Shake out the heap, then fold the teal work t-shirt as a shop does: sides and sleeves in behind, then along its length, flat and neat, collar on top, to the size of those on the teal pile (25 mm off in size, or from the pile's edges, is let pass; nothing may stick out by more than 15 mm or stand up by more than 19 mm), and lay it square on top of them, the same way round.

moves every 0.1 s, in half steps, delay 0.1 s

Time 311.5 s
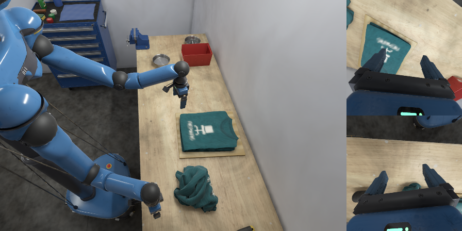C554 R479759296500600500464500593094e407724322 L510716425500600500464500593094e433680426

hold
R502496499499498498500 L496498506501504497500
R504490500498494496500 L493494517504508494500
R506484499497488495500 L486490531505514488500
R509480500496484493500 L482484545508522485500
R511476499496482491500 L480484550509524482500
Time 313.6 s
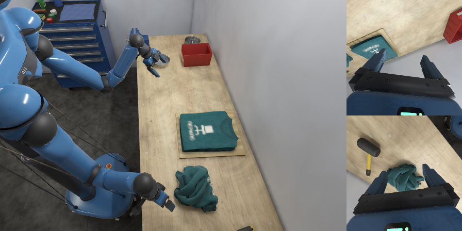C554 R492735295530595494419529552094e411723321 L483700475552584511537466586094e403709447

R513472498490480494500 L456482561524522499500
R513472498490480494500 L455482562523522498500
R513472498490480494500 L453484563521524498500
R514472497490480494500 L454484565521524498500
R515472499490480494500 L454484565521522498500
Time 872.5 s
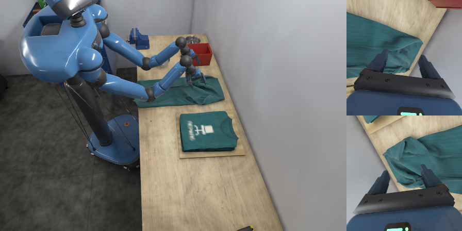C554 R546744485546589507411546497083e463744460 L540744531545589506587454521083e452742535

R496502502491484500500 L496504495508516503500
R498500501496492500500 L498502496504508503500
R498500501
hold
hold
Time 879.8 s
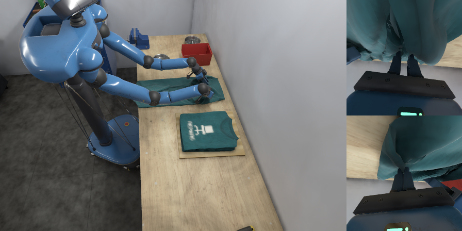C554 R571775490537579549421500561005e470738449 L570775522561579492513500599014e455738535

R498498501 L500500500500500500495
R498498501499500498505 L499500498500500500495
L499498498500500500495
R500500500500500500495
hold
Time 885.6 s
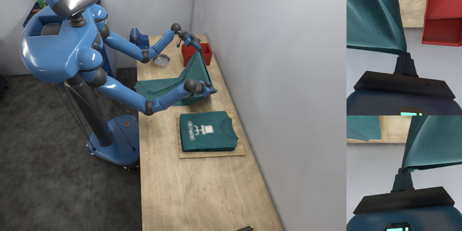C554 R567730459573557538454500589002e463748437 L553730567580557481522501598004e446747562

hold
hold
hold
hold
hold
R508502498 L506500504
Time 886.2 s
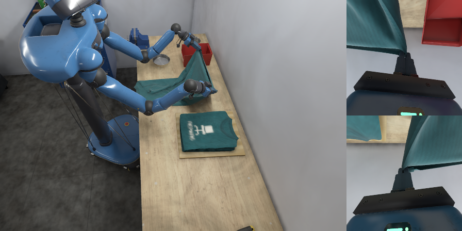C554 R567730459573557538454500589002e463748437 L553730567580557481522501598004e446747562

R517504498 L516502506
R527506500 L527506505503498501500
R534508501 L534510506
R537508502 L536510505
R537510502 L536508505
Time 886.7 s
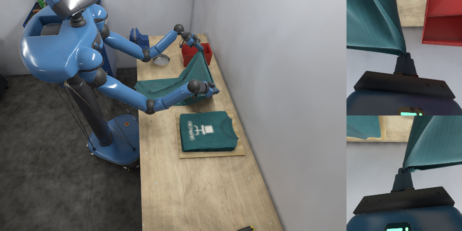C554 R574732460573557538453500588002e466745437 L559732568580557482522500598004e448744562

R535510503498502501500 L536510505503498501500
R535512503498504501500 L536512505503496501500
R536512505 L535514503502496499500
R536514505499504498500 L535514499502496499500
R532514507499506498500 L534514497502496499500
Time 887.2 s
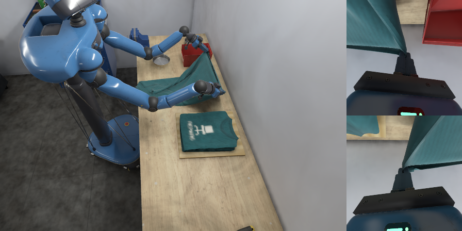C554 R584736462573558537455500589002e471739438 L570736568580557484520500598004e454738561

R529514510 L533512495502494499500
R527510514500504500500 L530512492
R524508517500506500500 L527510487500494500500
R520510523497506499500 L525506479500494500500
R518508531499506498500 L524506473502494499500
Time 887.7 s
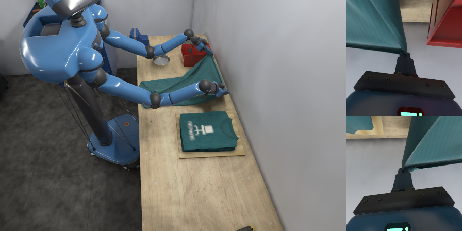C554 R591739465574558534459500591002e473736441 L578739566581557487516500599003e457734559

R515506535 L524506468
R513508536500504500500 L522506467500496500500
R510508535500504500500 L520506468500496500500
R510508533500504500500 L517506467500496500500
R508508534500504500500 L516504468500496500500
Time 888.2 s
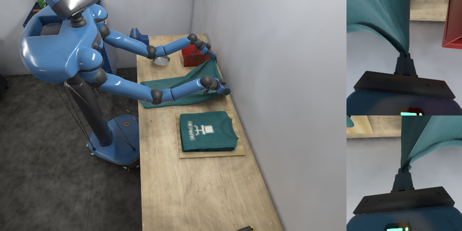C554 R595741475576557531462500593002e475732446 L584741557581557490512499599003e460730554

R505508533500504500500 L513504467500496500500
R502506528500504500500 L510504475
R502504519 L508502480500498500500
R501502511 L504500489
R499500503
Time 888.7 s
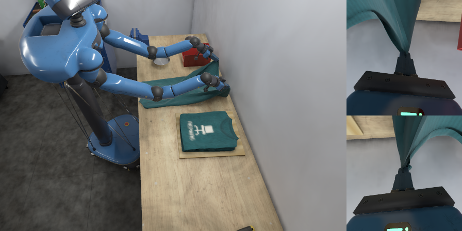C554 R596743482576558529465500594002e475730451 L587742550582557493509499600003e462727549

hold
hold
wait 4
R500504500 L498504501
R500518500e498518501 L498518501e499518498
R498534501e498536501 L500532500e500534500
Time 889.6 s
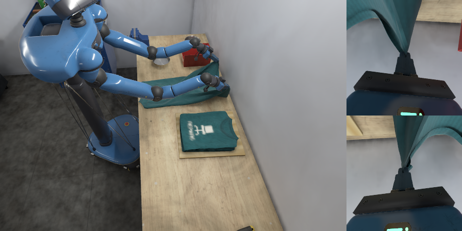C554 R596745482577557529465500594002e475732451 L587744550582557493509499600003e462729549

R500542500e498544501 L502542499e500542500
R502538499e500542500 L502538499e502542499
R500526500e500530500 L500526500e500532500
L498508501
hold
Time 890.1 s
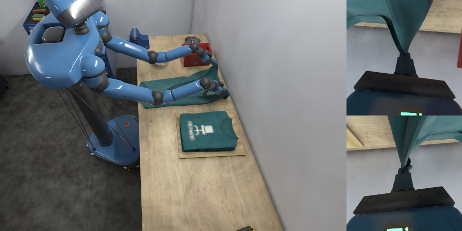C554 R597754482576558529465500594002e475740451 L588752550582557493509499600003e462738549

R497498499
hold
hold
hold
hold
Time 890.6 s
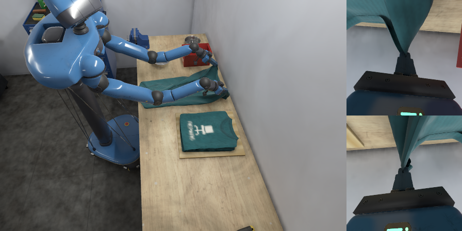C554 R596754482577558529465500594002e475740451 L587752550582557493509499600003e462738549

hold
hold
hold
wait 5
L501500493
L504504485
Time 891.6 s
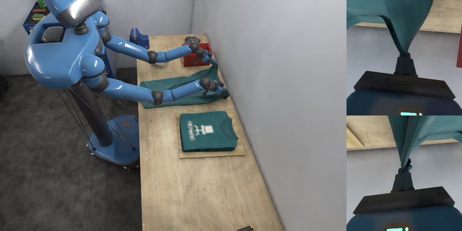C554 R596754482577558529465500594002e475740451 L587752550582557493509499600003e462738549

L505508478501500502500
L507510472
L506512471499498503500
L506512471
L507514472
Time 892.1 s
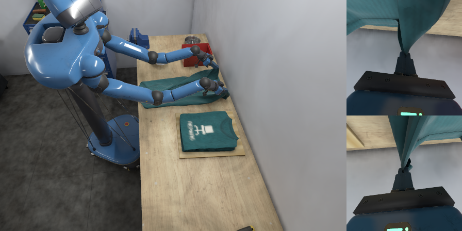C554 R596754482577558529465500594002e475740451 L589755543581559493509500600003e463736546

L506518475501500502500
L506520477501498502500
L506522475
L504522476499500503500
L505522478
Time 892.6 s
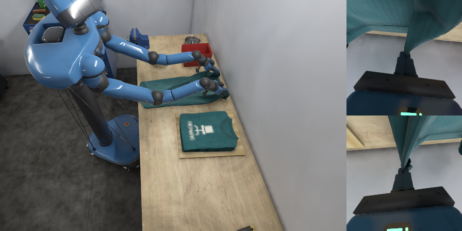C554 R596754482577558529465500594002e475740451 L591762536580560494508500600003e465733541

L506520479
L503524479501498502500
L503524479
L504522480
L503520483
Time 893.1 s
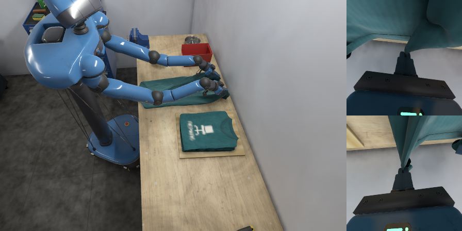C554 R596754482577558529465500594002e475740451 L592767530579561495507500600003e466729539

L503514488
hold
hold
hold
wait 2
L500500500
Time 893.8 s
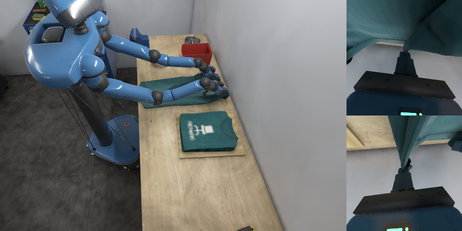C554 R596754482577558529465500594002e475740451 L593770528579561495507500600003e467726537

hold
hold
L499494498500504500500
L499486494500506500500
L499484489500508500500
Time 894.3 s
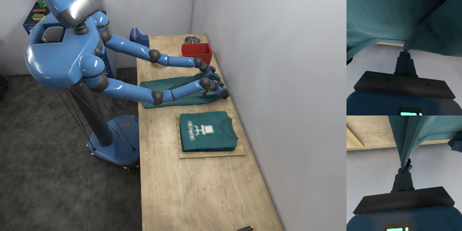C554 R596754482577558529465500594002e475740451 L593769528579561493509500600003e467726538

L499484485499510498500
L499490485499508498500
L497498486499506498500
L499506485499506498500
L499512485499504498500
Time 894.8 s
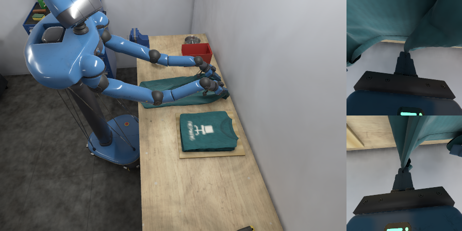C554 R596754482577558529465500594002e475740451 L593767525579560488515500599003e467727538

L500512487499504498500
L500514491
hold
hold
L498498501
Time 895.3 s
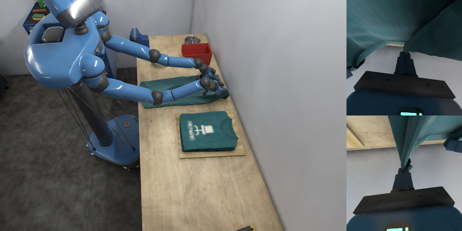C554 R596754482577558529465500594002e475740451 L593770522579559485518500598003e467725537

hold
hold
L500500500500500500525
hold
hold
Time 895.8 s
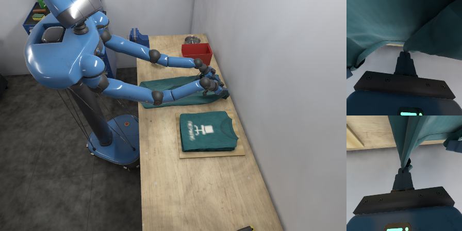C554 R596754482577558529465500594002e475740451 L593770522579559485518500598003e467726537

hold
hold
hold
hold
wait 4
L493484499
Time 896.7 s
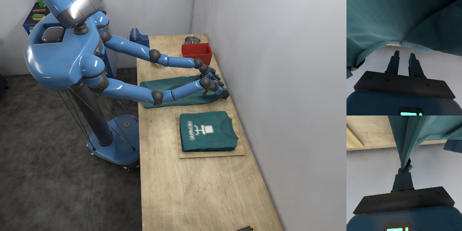C554 R596754482577558529465500594002e475740451 L593770522579559485518500598028e467726537

L484468499502500499503
L471452501501500502500
L462440503502500504505
L455442504504502507500
L448450503507504510500
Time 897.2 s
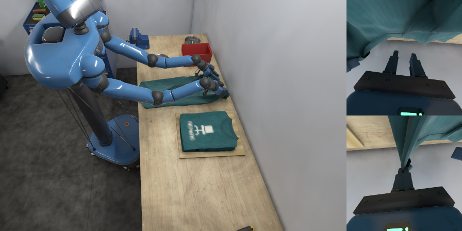C554 R596754482576558529465500594002e475740451 L587760522578560486518499598033e462737537

L438460501513506509500
L430468498518508509500
L425474497520510510500
L424476495522510509500
L428480495521512507500
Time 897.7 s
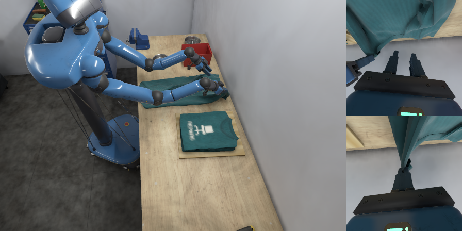C554 R596754482576558529465500594002e475740451 L570750522572568490525488596033e456746536

L435484494520516508500
L443488492519522506500
L446486491518526505500
L450488489518526505500
L452488488518528505500
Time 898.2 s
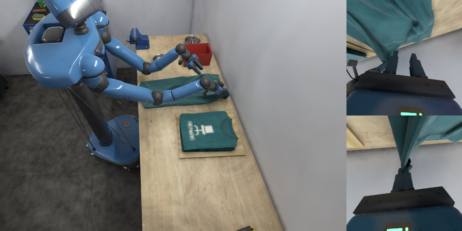C554 R596754482577558529465500594002e475740451 L552745521567574491541473587033e451752534

L454490489518528505500
L457492490518528505500
L461492488518528505500
L465494488518526505500
L474498488515522504500
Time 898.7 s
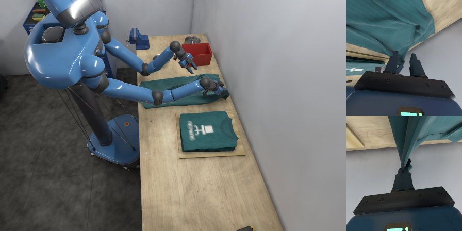C554 R596754482577558529465500594002e475740451 L540742518562578487563462568033e449755533

L482498491510516502500
hold
L497500499
hold
hold
